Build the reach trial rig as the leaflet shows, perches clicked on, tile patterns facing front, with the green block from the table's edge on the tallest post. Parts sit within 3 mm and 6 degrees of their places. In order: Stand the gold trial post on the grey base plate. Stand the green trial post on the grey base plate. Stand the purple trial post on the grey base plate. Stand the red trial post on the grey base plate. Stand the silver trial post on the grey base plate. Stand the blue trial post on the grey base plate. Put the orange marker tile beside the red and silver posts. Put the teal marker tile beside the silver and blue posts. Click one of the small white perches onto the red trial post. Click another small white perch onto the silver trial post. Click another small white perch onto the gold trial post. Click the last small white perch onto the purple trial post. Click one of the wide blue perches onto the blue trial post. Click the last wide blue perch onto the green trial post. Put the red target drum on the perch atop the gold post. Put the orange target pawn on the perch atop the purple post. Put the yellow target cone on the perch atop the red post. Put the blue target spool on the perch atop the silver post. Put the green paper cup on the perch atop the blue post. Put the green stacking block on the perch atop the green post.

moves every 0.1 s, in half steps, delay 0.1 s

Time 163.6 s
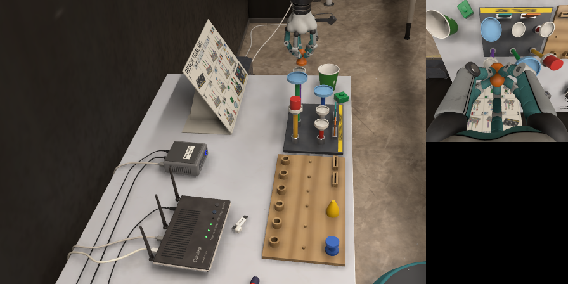C538 R552712635500600499409500459020t500482645i518494645m511514645r490514645l483495644e614613564

R500520504
hold
hold
R502498496
hold
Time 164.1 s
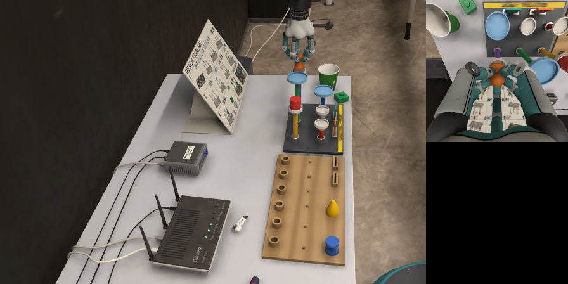C538 R552716637500600500409500459020t500482645i518494644m511514645r490514645l483495644e613614565

R500502496
R499504493501498498500
R500512496
R501518498500500500500t500515491i481507488m488483487r512483488l518505489
R503512499t500505498i493502497m495494497r504494497l507502497
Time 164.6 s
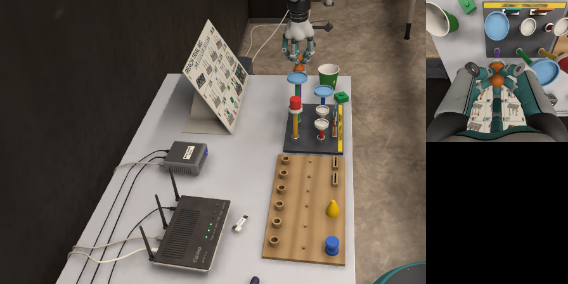C538 R552718637501600500409501459020t500482645i518494645m511514645r490514645l483495644e612615565

R504504497t500499500i500500501m500500501r500500501l500500501
Ri501500500m500501500r500500499l499500500
Rt500500499m500500499r500500499
Rt500500499i500500499m500500499r500500499l500500499
Rt500498499i502499499m502502499r499502499l498499499
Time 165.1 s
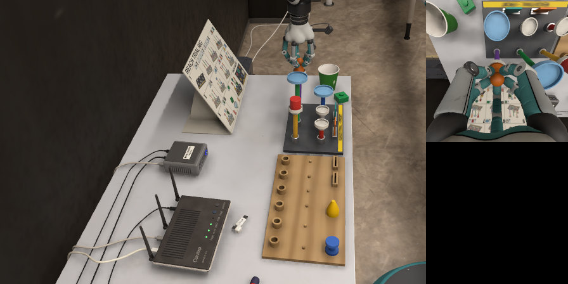C538 R552720637501600500409501459024t500480645i520494645m512516646r489516646l481494645e612615566

Rt500496499i504499499m503503499r497503499l496498499
Rt500496500i504499500r498503500
R502498496t500497501m502503501r497504501l497499501
R500498496t500498502i502499502m501503502l497499502
Rt500498502i502499502m501503502r498503501
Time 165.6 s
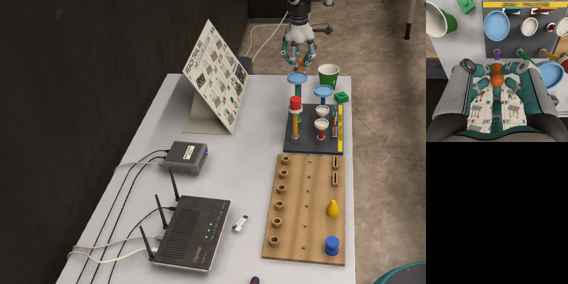C538 R552720636501600500409501459033t500475645i523493645m515519645r486520645l477492645e612615565

Rt500498501i502499501m501502501l498500501
Rl498500501
hold
R502488496
R502470496
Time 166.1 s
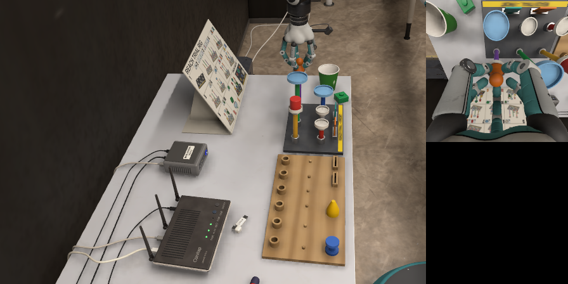C538 R552719636501600500409501459038t500473647i526492646m516522646r484522646l474492647e612615565

R503460490
R503458477
R506464451t500496500i504499500m502503500r498503500l497499500
R508468422m503504500r497504500l496498500
R509480403t500496500
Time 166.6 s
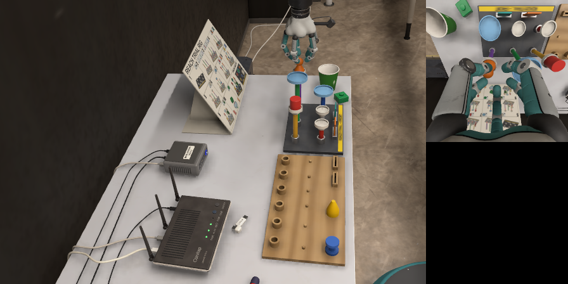C538 R553709623500600500409501459045t500470647i529491646m518525646r482524646l471491647e616606557

R509494396l498499500
R509508396
R508518397
R508524397
R507530399
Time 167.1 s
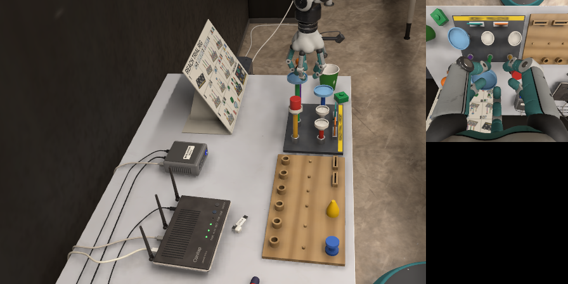C538 R554713598501600501409501459048t500468647i530491646m519526647r481526646l470490647e621596543

R507532402
R507534402
R506534401
R506534401
R507534402
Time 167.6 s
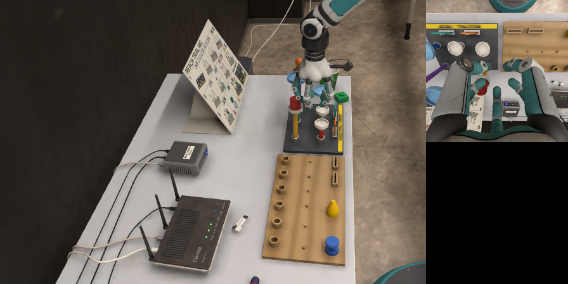C538 R555722570501600501409501459048t500468647i530491646m519526647r481526646l470490647e622593533

R507532402
R506532401499500502500
R506532401
R506534404
R506536404
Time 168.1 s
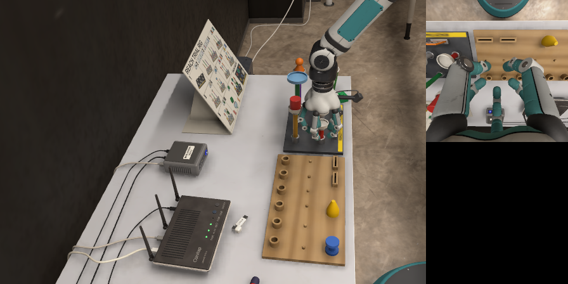C538 R556733540500600501409501459048t500468647i530491646m519526647r481526646l470490647e620592524

R506538404
R506540405
R506542408
R506546408
R506546412
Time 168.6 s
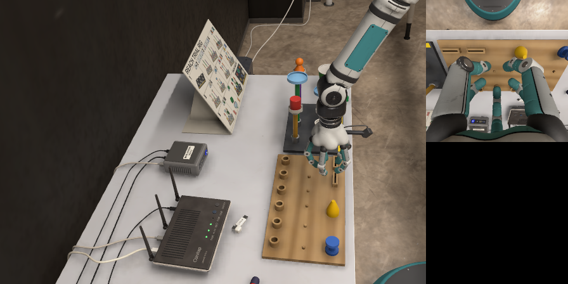C538 R557744516500600501409501459048t500468647i530491646m519526647r481526646l470490647e612595515

R506544421
R504538441
R503530465
R501520485
hold
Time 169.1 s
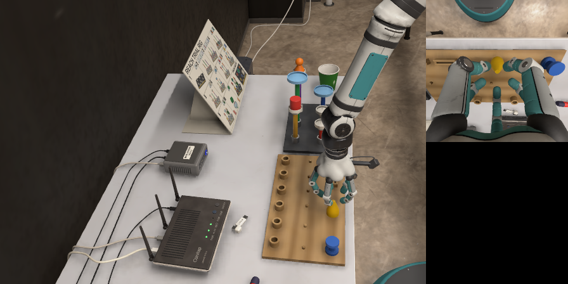C538 R558754502500600501409501459048t500468647i530491646m519526647r481526646l470490647e604601508

R504500502
R504498502
hold
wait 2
R503498504
R504498505
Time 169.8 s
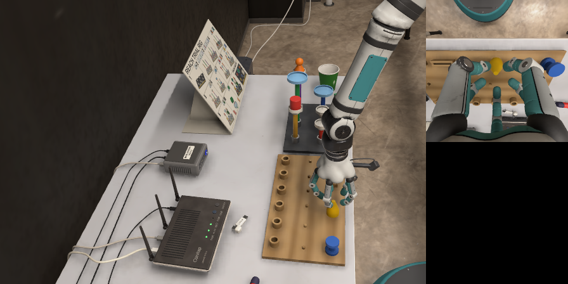C538 R558754502500600500409500459048t500468647i530491646m519526647r481526646l470490647e604601508

hold
hold
hold
R501512503
R501528503
R502538501
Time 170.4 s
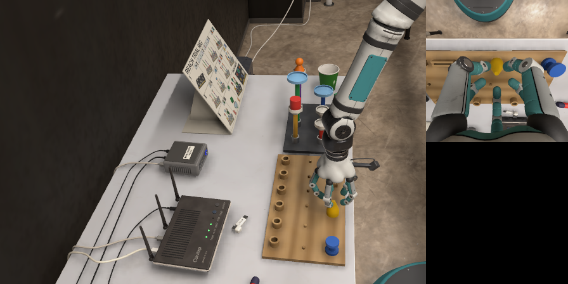C538 R558757503500600500409500459048t500468647i530491646m519526647r481526646l470490647e602603508

R502542501499500502500
R504538502
R503528504t500502500i499500500m499499500l502501500
R501516503t500505500i496501500m497496500r502497500l505502500
R504506502
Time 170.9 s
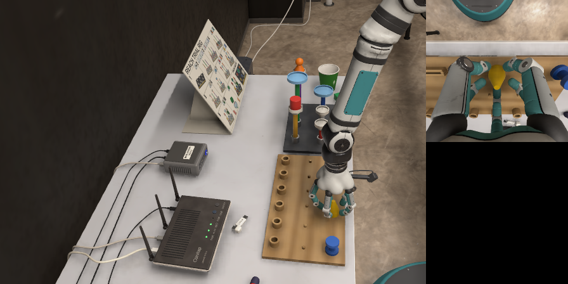C538 R558766503500600500409500459047t500469647i529491646m518525647r481525646l471490647e595609507

Rt500505500i496501500m497496500l505502500
Rt500505500i496501500m497496500r502497500l504501500
R502498501i496501500r502497500l503501500
Rm498497500r502497500
R502496501i500501500m499499499r501499500
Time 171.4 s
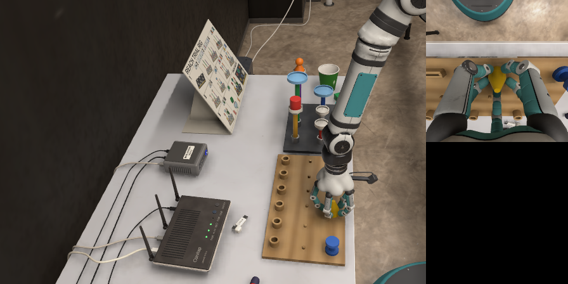C538 R558766503500600500409500459034t500476647i524492646m515520647r484521646l477492647e595609507

R503488504t500508496i490503495m493490494r506493496l512504494
R504476509t500515493i482506490m488483489r511485491l520507489
R505468528t500514493i482506490m488483489r511485491l520506489
R507462549500502500500t500512494i484505492m489485491r509487492l518505491
R508458570500508500500t500510495i486504493m490486492r508489493l516505492
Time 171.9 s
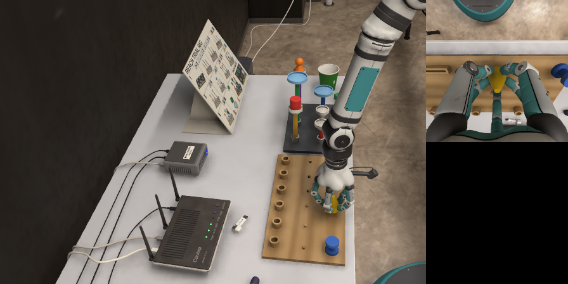C538 R558761507500600500409500459030t500478646i521493645m514519646r486519645l479493646e600604511

R512454584500512500500i488504494m491488493r507490494l514504493
R512454591500512500500t500509496i489503494r506491495l513504493
R513458593500514500500t500508496i489503495m492489494r506492495
R511462594501514498500i490503495m492490494r505492495l512504494
R510464596501514498500
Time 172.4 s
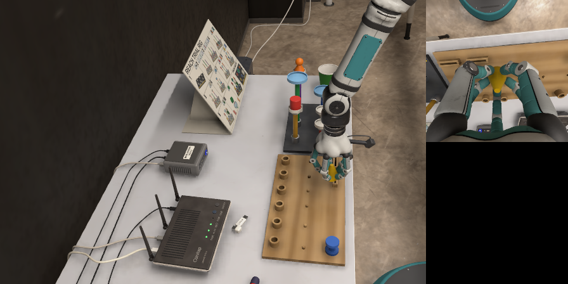C538 R561750530499600499405499470030t500478646i522493646m514519646r486519645l479493646e610597523

R510468599502516501500t500507496i491503495r505493496l511503494
R513472598502518501500
R513474598503520499500
R510474599501520498500t500510495i487504494m490487492r507490494l515505492
R510474599500520500500t500512494i485505492m489485490r509488492l518506490
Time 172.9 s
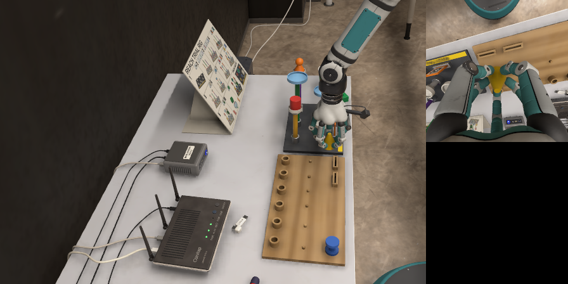C538 R564742557499600500401499486030t500478646i522493645m514519646r486519645l478493646e617595534

R511476597502522501500t500513494i484505492m488484490r510487492
R508486591503522499500
R502496581503522499500l518506490
R497506560503518499500
R495514538500512500500t500511494i486504492m490486491r508489493l517505491
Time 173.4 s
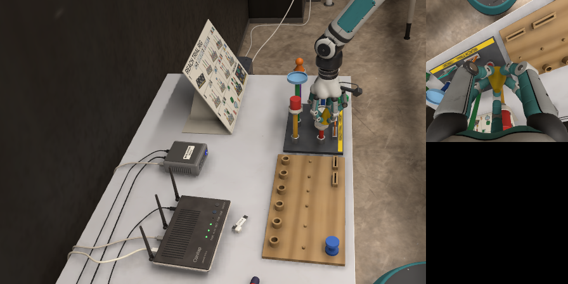C538 R565738581499600500400499506030t500478646i521493645m514519646r486519645l479493646e618598543

R495522522500506500500t500510495i487504493m490487492r508490494l516505492
R495526513r507490494l515505492
R499516506
R502504501t500509495i488503494m491487492
hold
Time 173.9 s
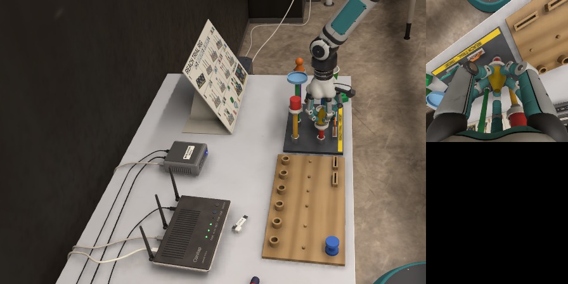C538 R564744586500600500400500510030t500478646i521493645m514519646r486519645l479493646e614601547

hold
hold
Rt500511494i486504492m489486491r508489493l517505491
R500498500t500512494i485504492r509489493
Rm489485490r509488493l518506490
R501498498i485505492m488485490
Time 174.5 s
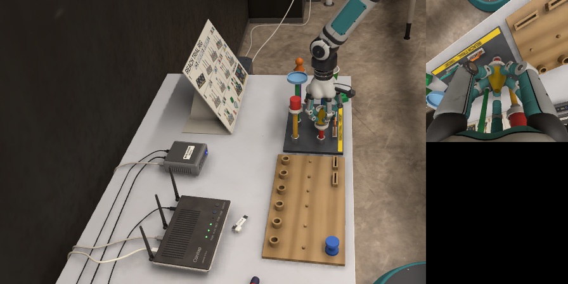C538 R563744586500600500400500510030t500478646i521493645m514519646r486519645l479493646e614601547

hold
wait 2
R503502499502500501500
R504506500
R504512500
R502516501t500509496i489503494m492489493r507491495l513504493
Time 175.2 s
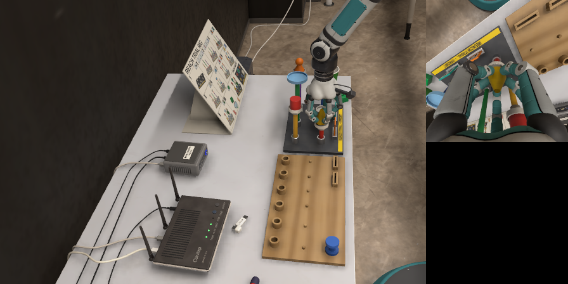C538 R564745586499600501400499510030t500478646i521493645m513519646r486519645l479493646e614602547

R502512501t500503499i496501499m497496498r502497499l505502498
Rt500499500i501500500m500501500r500501500l499500500
R503502499
Rt500499500m500501500r500500499
Ri501500500r499500500l499500500
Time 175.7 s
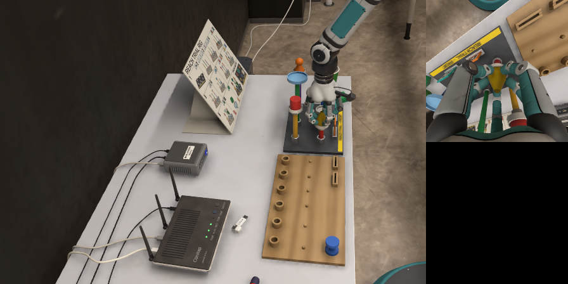C538 R563747586499600501400499510033t500477646i523493646m514521646r485520645l477493646e613603548

Rt500497500i503499500m502502500r498502500l497499500
Rt500494500i505498501m503504500r497505501l494498500
Rt500493500i506498501m503504500r496506501
Rt500496500i504498500m502502500r498504500
R503494499i502499500r500501500
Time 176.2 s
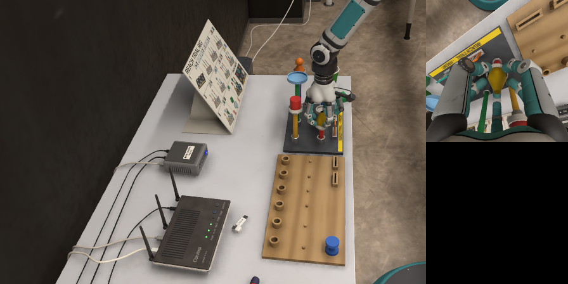C538 R564747586499600501400499510046t500470646i528491646m517525646r481526646l471491646e613603548

R503480499r501499500
R503462499t500498500i502499500m501501500r500500501l499499500
R506444494
R509434484
R514444462
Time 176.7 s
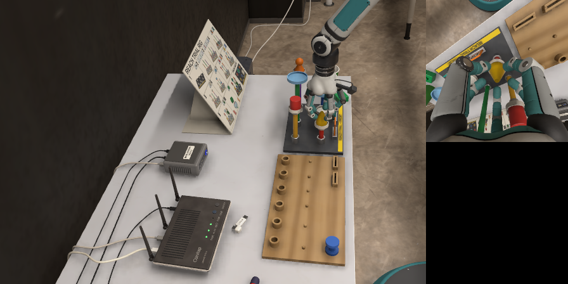C538 R564736584499600501400499510048t500468646i530490646m518525646r481526647l470490646e619597542

R516464441
R510484419
R502500403
R493510399
R488512400
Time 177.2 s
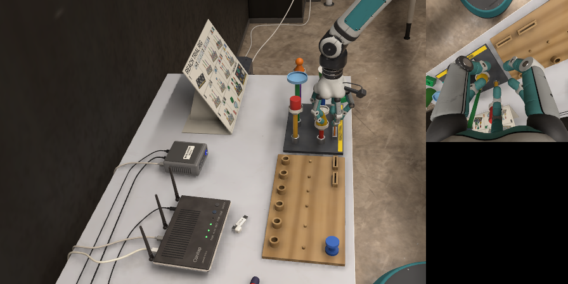C538 R565732562499600501400499510048t500468646i531490646m518526646r481526647l470490646e624592531

R485514401
R482516402
R482516402
R483516400
R485514401
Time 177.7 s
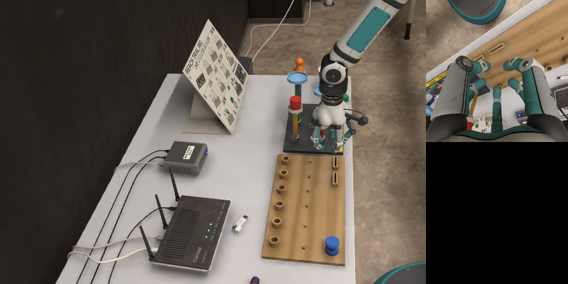C538 R560737532500600502400499510048t500468646i531490646m518526646r481526647l470490646e619592521

R486514399
R488516400
R488518400
R490520401
R489522403
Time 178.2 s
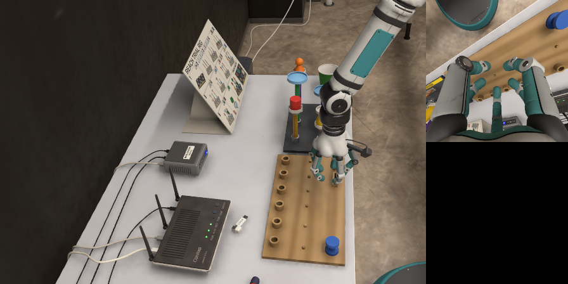C538 R556742507500600502400499510048t500468646i531490646m518526646r481526647l470490646e613595510

R488524405
R488528405
R488530405
R487532407
R489532415
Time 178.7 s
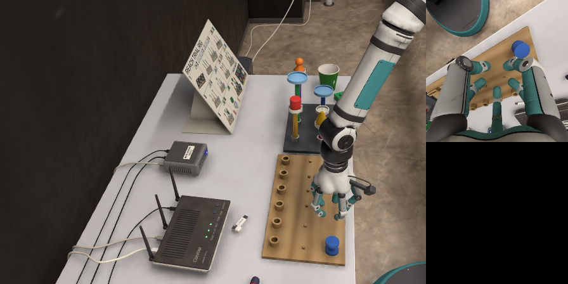C538 R552750480500600502400499510048t500468646i531490646m518526646r481526647l470490646e605602497

R491530427
R493524453
R497520476
hold
R503502499498500499500
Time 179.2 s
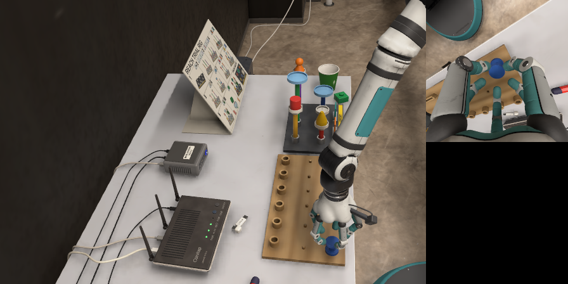C538 R550756468500600501400499510048t500468646i531490646m518526646r481526647l470490646e601607490

hold
hold
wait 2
R503498504
hold
R503496504
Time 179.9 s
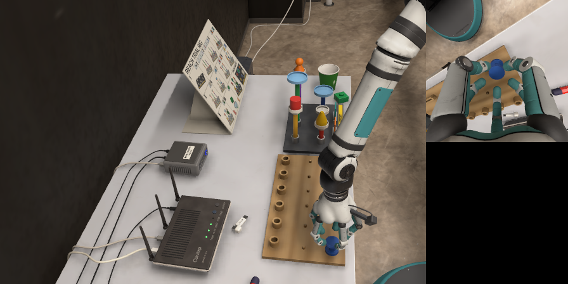C538 R551757468500600501400500510048t500468646i531490646m518526646r481526647l470490646e601608490

hold
hold
hold
R504510502
R504522502
R502526501497500501500
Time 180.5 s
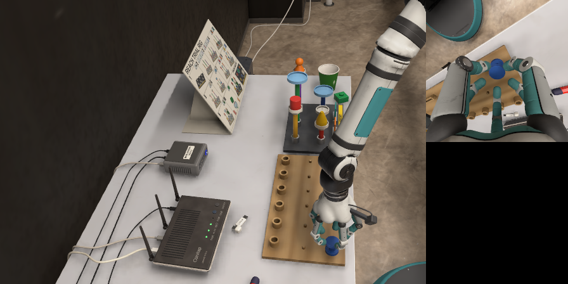C538 R551758469500600501400500510048t500468646i531490646m518526646r481526647l470490646e599609489

R502522501m499499500r501498499l501501500
R504514502t500504500i496501500m497496500r503495499l504502500
R502504501r503496500
Rm497496500r502497500l504501500
Rt500504500i496502500m498497500r502497500l504501500
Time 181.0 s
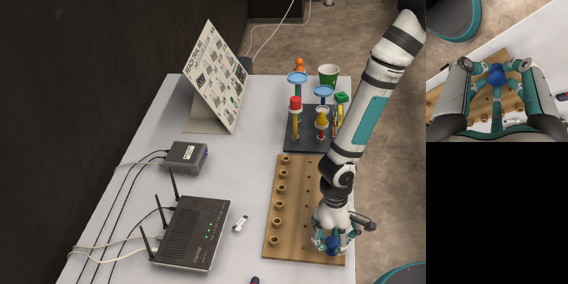C538 R551763468500600499400500510039t500471646i527491646m516522646r484522646l474492646e597611489

hold
Rt500502500i499501500m500499500r500500501l501500500
Rt500506498i491503496m494491496r506492496l510503496
R504496502t500512494i482506491m488483490r512484490l519506490
R504486505t500512494i483505491m488484490
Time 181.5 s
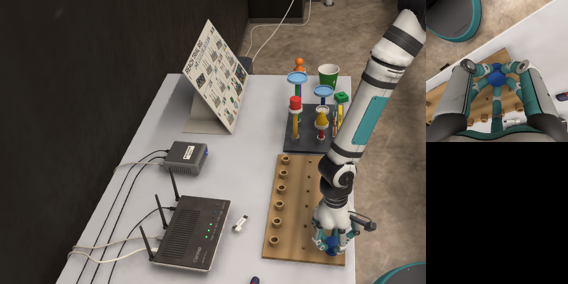C538 R551763468500600499400500510032t500475646i523493645m514519646r486519646l478492646e597611489

R505476512i485505492m489486491
R510468533t500510495r509487492l516506491
R518464555
R525462577502500501500
R528462592501500503500
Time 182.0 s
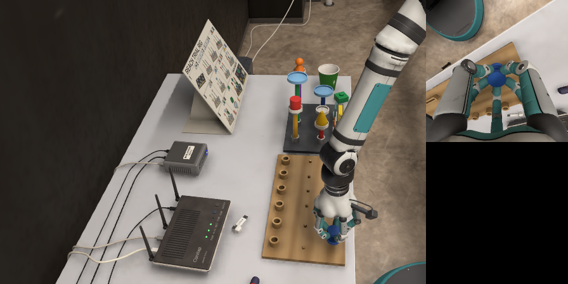C538 R553755477500600499400500510030t500476645i522493645m513518646r486518645l478492646e603603496

R526466600501500503500t500512494i483505491m488484489r511485490l518507490
R526470603t500513493i481506489m487482487r512484488l520507488
R525476605502500501500m487482488r512484489
R523480605
R523484605501500503500t500514492i480506488m487482487r513483488l521508487
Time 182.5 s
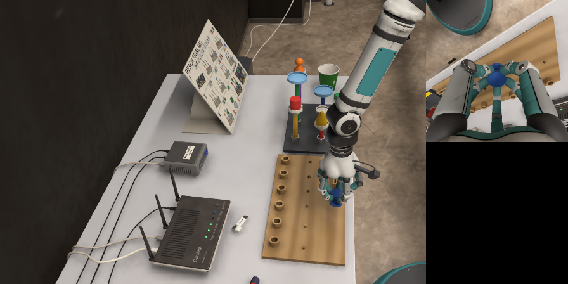C538 R560748505498600499401498510030t500476645i522493645m513518645r487518645l478492645e612595511

R525488606m486481487l522508487
R527488606504500502500t500515492i479507488m486481486
R530490605504500502500t500516492i478507487m485480485r514481487l524508486
R535490603t500517491i477507486m484479484r515480485l525508484
R538488602502500501500
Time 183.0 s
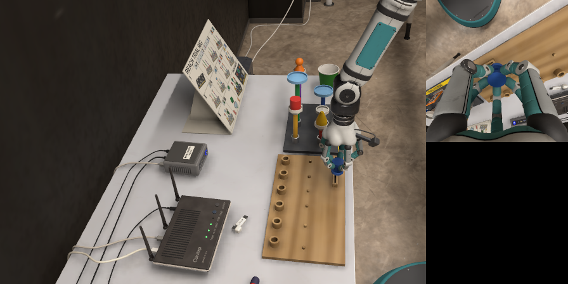C538 R567745533495600500401496510029t500476645i522493645m513518645r487518645l478493645e619593524

R541486601t500516491r514480486
R543486602502500501500
R541488601
R538486602504500502500
R533486604
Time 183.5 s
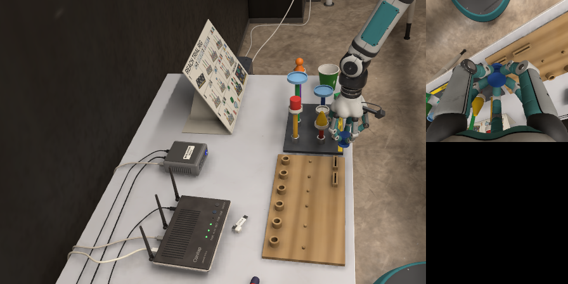C538 R578741561494600500401494510029t500476645i522493645m513518645r487518645l479492645e626591534

R525488606502500501500
R510490608501502503500
R494494608
R476498603502500501500
R461500597
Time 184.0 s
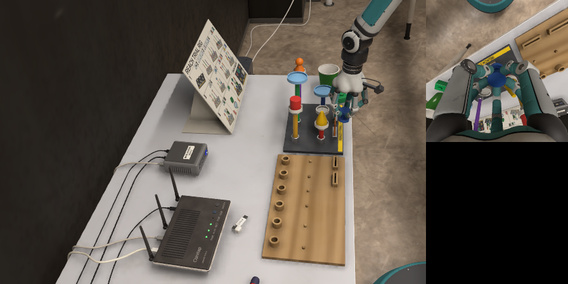C538 R580739590492600500401492510029t500476645i522493645m513518645r487518645l479492645e626595547

R454504586502500501500
R455508571
R469512545
R483514523
R494508508
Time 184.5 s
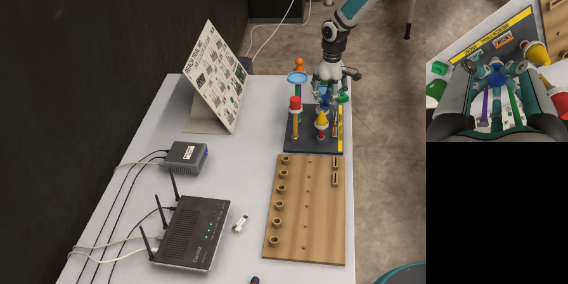C538 R570742608492600501401492510029t500476645i522493645m513518645r487518645l479492645e620604557

hold
hold
hold
Rt500517491m485478484r515481486l525509484
hold
